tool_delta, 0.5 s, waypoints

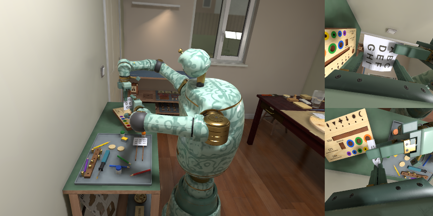R -209 482 1173, 2 100 0, 47 -1 -88, 0. L -172 519 1197, -47 0 88, 1 -100 0, 83. Base. Camera 735, 3 41 91, 100 -6 0

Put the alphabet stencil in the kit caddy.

R500500500 L500500500500500500515 B500500500
